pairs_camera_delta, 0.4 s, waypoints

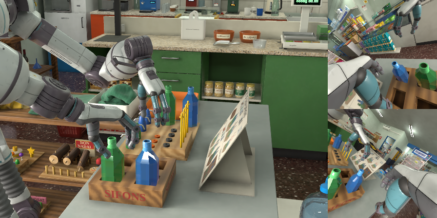R -131 107 1216, 29 86 42, 87 -42 25, 49, tips 22 23 153, 30 93 154, 6 93 154. L -41 26 1493, 0 95 32, -56 -26 78, 87, tips 22 -4 154, 34 -111 155, 10 -111 155. Camera 743, 1 -95 -32

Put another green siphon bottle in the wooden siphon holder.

R: position x=+0 y=+0 z=+0 rotation rx=-0.1 ry=+0.0 rz=+0.0 grip=+1 thumb thumb_x=+0 thumb_y=+0 thumb_z=+0 index index_x=+0 index_y=+0 index_z=+0 middle middle_x=+0 middle_y=+0 middle_z=+0 | L: position x=+18 y=-73 z=+137 rotation rx=+0.3 ry=-0.1 rz=+0.3 grip=+1 thumb thumb_x=+0 thumb_y=+1 thumb_z=+0 index index_x=+0 index_y=-1 index_z=+0 middle middle_x=+0 middle_y=+0 middle_z=+0
